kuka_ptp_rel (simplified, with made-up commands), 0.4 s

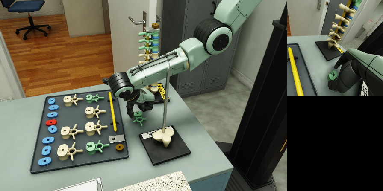R joints 0 30 45 -23 -106 158, 546 -106 35, 7 -15 -99, -91 -42 0, 28, tips 19 23 148, 20 89 150, 8 52 88, -14 48 78. Torso joints 783. Base. Camera 766 610 686, -26 -75 -60, -95 32 0

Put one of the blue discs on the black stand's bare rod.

PTP_REL {A1 -0.01, A2 -1.43, A3 6.10, A4 -0.61, A5 -4.33, A6 -1.96}
GRIP(28.5)
SET_middle({middle_x 0.2, middle_y 0.3, middle_z 0.9})
SET_ring({ring_x 0.0, ring_y 0.4, ring_z 1.1})
